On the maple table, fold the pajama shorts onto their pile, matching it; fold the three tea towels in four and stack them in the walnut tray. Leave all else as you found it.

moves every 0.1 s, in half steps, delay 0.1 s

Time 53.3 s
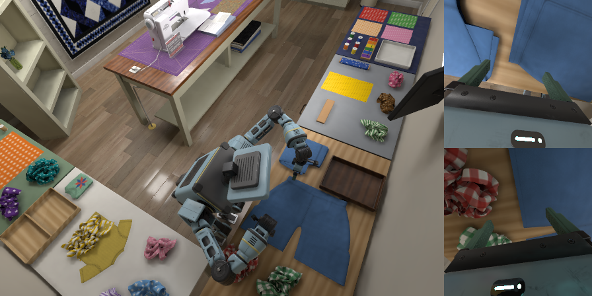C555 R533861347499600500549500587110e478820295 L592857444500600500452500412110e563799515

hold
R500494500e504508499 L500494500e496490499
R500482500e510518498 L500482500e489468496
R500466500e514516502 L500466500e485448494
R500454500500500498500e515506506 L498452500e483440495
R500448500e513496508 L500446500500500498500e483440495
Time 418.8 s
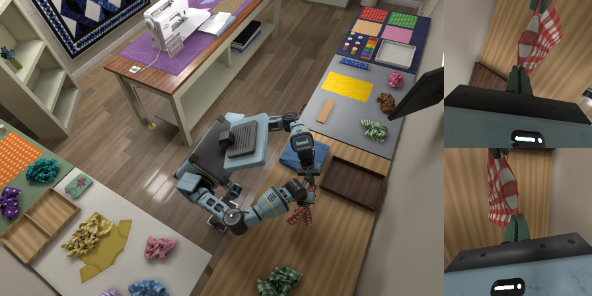C555 R588813372546589500581458460003e494783341 L600813399528587458414542530004e581794493

R505500493504518489500 L522500488505516491500
R503500495505512493500 L517500491503510493500
R502500498503508495500 L511500494501506496500
L506500497500504498500
R500498498 L502500500
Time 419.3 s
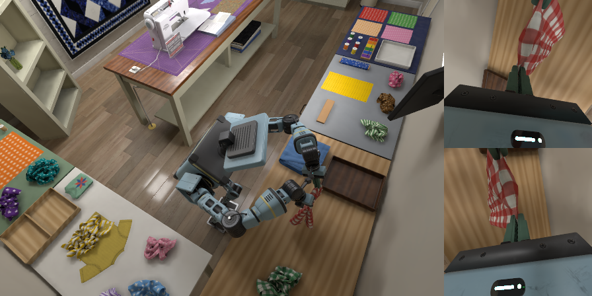C555 R589813371552585498573454449003e492783340 L605813396529586458421546540004e580794491

hold
hold
hold
hold
hold
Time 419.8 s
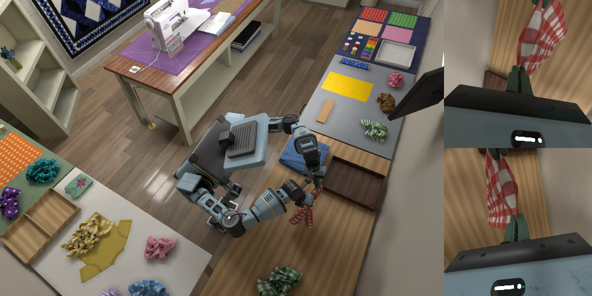C555 R589813371553585498573454449003e492783340 L605813396528586457421546541004e580794491

L498500502
hold
hold
hold
hold
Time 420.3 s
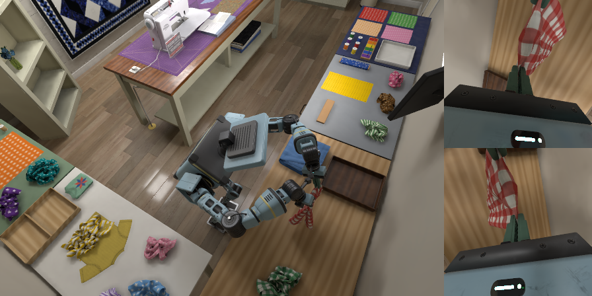C555 R589813371553585498573454449003e492783340 L605813396528586457421546541004e581794491

hold
hold
hold
hold
hold
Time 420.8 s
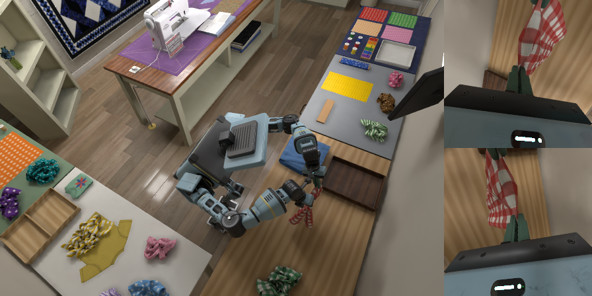C555 R589813371553585498573454449003e492783340 L605813396528586457421546541004e581794491

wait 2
B501503500
B503506500
B506510500
B509513500
B511517500
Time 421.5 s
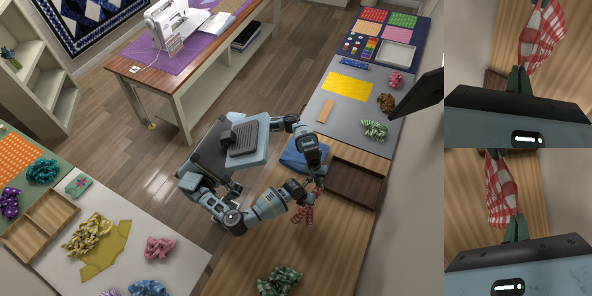C555 R592813373553585498572453449003e494783341 L607813398529586457421546541004e583794493

B512520500
B514523500
B516525500
B518528500
B519531501
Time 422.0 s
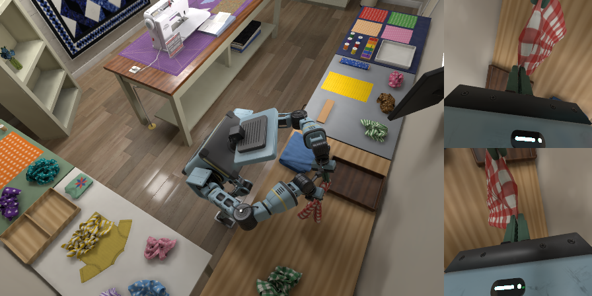C555 R606813381553585498573454449003e509783349 L621813406528586457421546541004e598794501

L502500502 B520533501
B522534500
R500500500 B523536500
B523537500
B524538500
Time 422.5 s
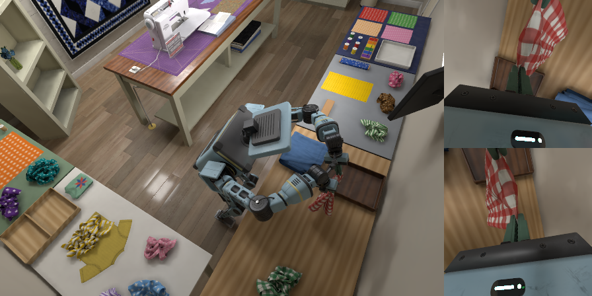C555 R626813392553585498573454449003e529783360 L641813417528586457421546541004e617794512

B524539500
B524540500
B524539500
B525539500
B524538501
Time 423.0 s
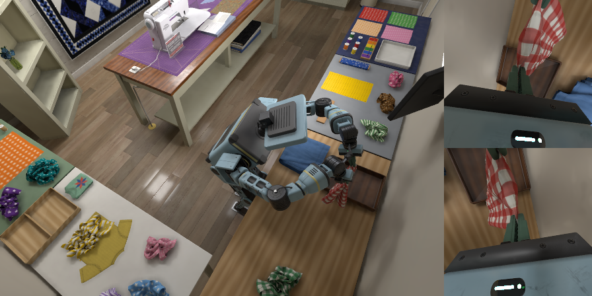C555 R648813404553585498573454449003e551783372 L663813429528586457421546541004e639794524

B523537501
B522536500
B521534500
B520532500
B519530500
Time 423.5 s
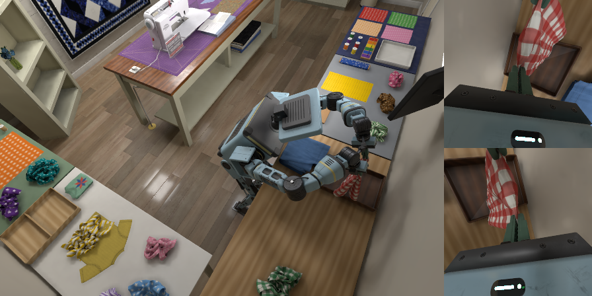C555 R666813415553585498573454449003e567783382 L681813440528586457421546540004e655794533

B517527500
B516524500
B514522500
B512519500
B509515500
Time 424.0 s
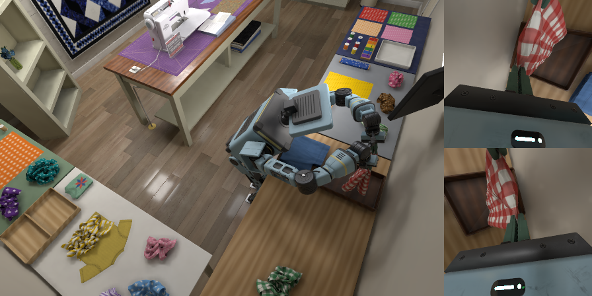C555 R680813422553585498573454449003e582783390 L695813447528586457421546540004e670794542

B507512500
B505509500
B503505500
hold
hold
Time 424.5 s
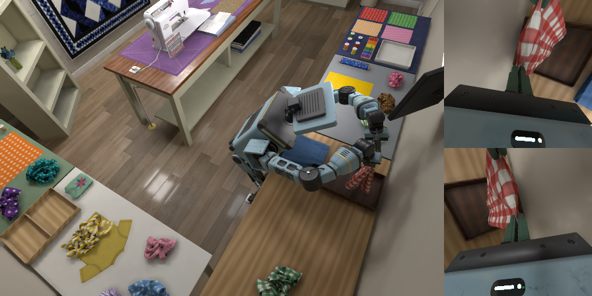C555 R685813425553585498573454449003e588783393 L700813451528586457421546540004e676794545

hold
hold
hold
hold
hold
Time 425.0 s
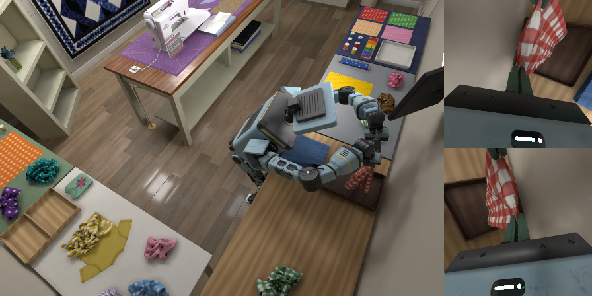C555 R685813425553585498573454449003e588783393 L700813450529586457421546540004e675794545

hold
R500500500
hold
L500500500
hold
